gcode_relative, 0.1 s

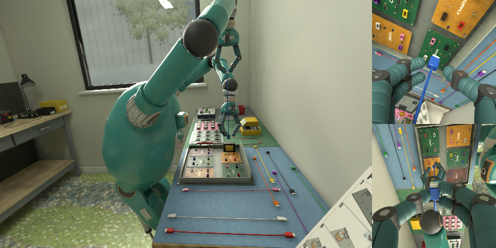R 375 -74 467, 1 14 -99, -100 4 0, 9, tips 0 -13 146, 12 14 147, -12 13 146. L 383 -3 166, -6 -39 -92, 93 31 -20, 24, tips 0 21 145, 12 -20 146, -12 -20 146. Base. Camera 305 -937 501, -13 95 -28, 99 11 -8

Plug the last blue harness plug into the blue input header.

T1 G91 G1 X0.0 Y0.0 Z0.0 A0.0 B0.0 C0.0 S0.0
T2 G91 G1 X0.0 Y0.0 Z0.0 A0.0 B0.0 C0.0 S16.8
T2 M100 (thumb) 0.0 -4.4 -2.3
T2 M100 (index) 0.0 3.6 -1.1
T2 M100 (middle) 0.0 3.6 -1.1
